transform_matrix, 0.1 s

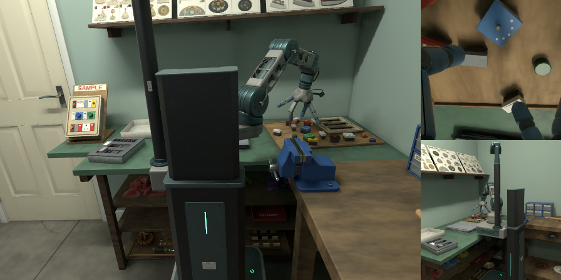R 510 -429 102, 14 14 -98, -71 71 0, 85, tips 0 -52 158, 124 0 138, 0 52 158, -124 0 139. Base. Camera -894 -99 539, 92 10 -37, 8 -100 -6
matrix: -0.693 -0.708 0.141 0.510 -0.693 0.707 0.145 -0.429 -0.202 0.003 -0.979 0.102; gripper: 0.085; thumb: 0.000 -0.052 0.158; index: 0.124 0.000 0.138; middle: 0.000 0.052 0.158; ring: -0.124 0.000 0.139
base: 0.000 0.000 0.000

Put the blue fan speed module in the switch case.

matrix: -0.602 -0.788 0.129 0.508 -0.771 0.615 0.166 -0.476 -0.210 0.001 -0.978 0.088; gripper: 0.086; ring: -0.123 0.000 0.138
